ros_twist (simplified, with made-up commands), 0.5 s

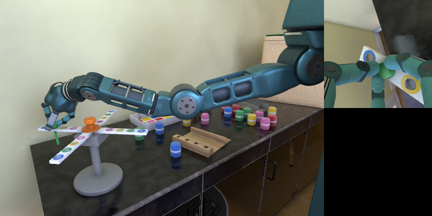R 465 672 216, 46 43 -78, -57 -53 -63, 12, tips 0 -7 146, 16 9 151, -15 9 151. Base. Camera -291 598 475, 87 -39 -32, -42 -91 -4

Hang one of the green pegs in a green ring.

twist: {linear: {x: -0.001, y: -0.001, z: 0.009}, angular: {x: 0.00, y: 0.00, z: 0.00}}
gripper: {position: 0.034}
thumb: {thumb_x: 0.000, thumb_y: -0.036, thumb_z: 0.013}
index: {index_x: 0.044, index_y: 0.027, index_z: 0.019}
middle: {middle_x: -0.046, middle_y: 0.026, middle_z: 0.019}
cmd_vel: {linear: {x: 0.000, y: 0.000}, angular: {z: 0.000}}
